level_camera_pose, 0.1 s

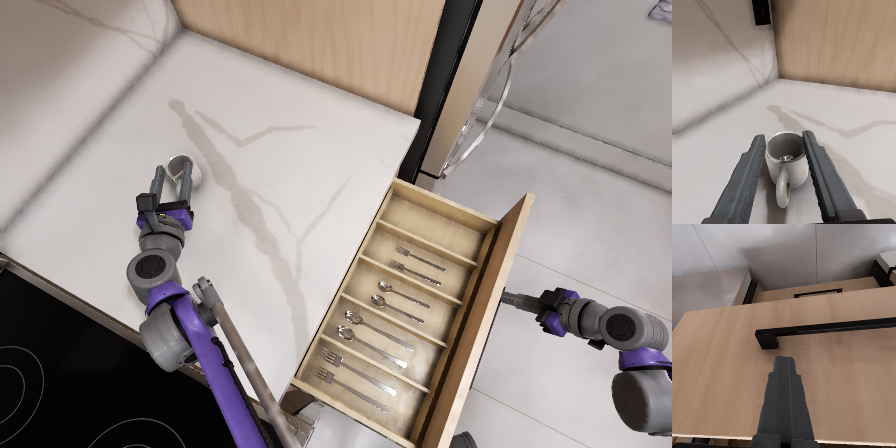R 354 818 163, -43 82 38, -67 0 -75, 0. L -318 637 373, -14 26 95, 99 0 15, 40. Camera 949, -1 93 38, 100 1 0
R589704291457582538433500425000 L420659343486526595599500515040

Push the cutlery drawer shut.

R587704292457582538433500425002 L421658342486526595599500515040
